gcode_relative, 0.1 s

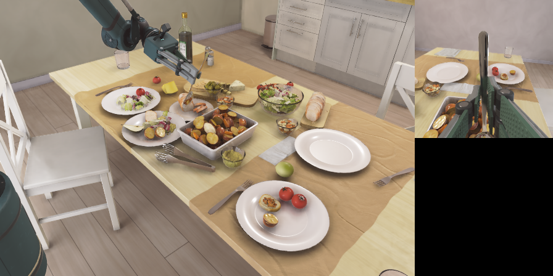R 748 -266 266, -17 -92 -34, -99 17 2, 12. Camera -167 -861 756, 70 41 -58, 51 -86 0

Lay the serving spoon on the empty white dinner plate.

G91 G1 X5.4 Y-23.7 Z0.9 A2.7 B-0.2 C-0.3 S8.2
